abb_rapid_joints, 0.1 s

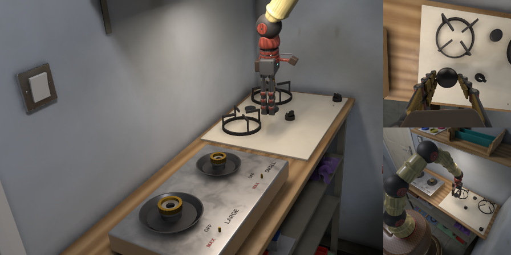R joints 10 24 29 91 -1 35 -20, 598 -107 124, 0 -1 -100, 18 -98 1, 58. Torso joints 299. Base. Camera 86 1131 699, 51 -74 -43, -84 -53 -10
MoveAbsJ [10.5,23.9,29.5,90.8,-0.9,35.3,-20.0], vmax, fine, tool0;
g_MoveTo 58.4;
Set_torso [299.4];
Set_base [0.0,0.0,0.0];

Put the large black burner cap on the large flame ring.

MoveAbsJ [5.1,22.7,29.6,91.7,-0.3,35.7,-15.2], vmax, fine, tool0;
g_MoveTo 52.8;
